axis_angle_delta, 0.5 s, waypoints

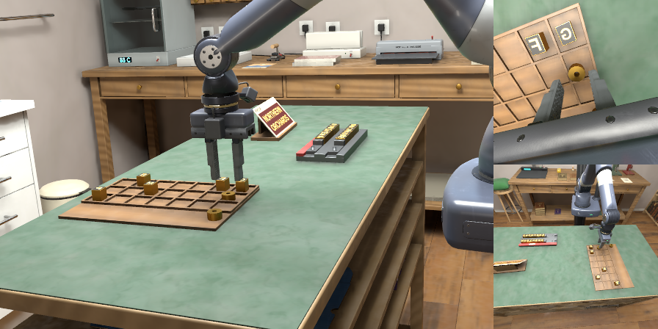R 569 112 919, -1 -1 -100, -100 -8 1, 37. Base. Camera 13 1096 1243, 45 -86 -26, -89 -45 -6

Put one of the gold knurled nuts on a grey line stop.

position: -0.1 0.1 -3.1; rotation: 1.00 0.00 -0.01 0.6
base: 0.0 0.0 0.0
